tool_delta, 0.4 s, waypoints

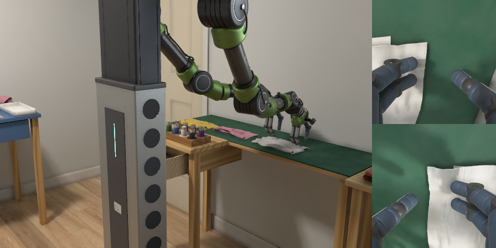R 533 516 1780, 20 96 17, -76 26 -60, 40, tips 0 -29 146, 12 28 147, -12 28 147. L 445 510 1945, 20 96 17, 73 -26 63, 40, tips 0 29 146, 12 -27 146, -12 -28 147. Base. Camera 1337, 0 24 97, 100 0 0

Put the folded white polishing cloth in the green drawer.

R501524485499500501499t500500500i500500499m500500500 L501454482500500500499t500500500i500500500m500500500 B500500500
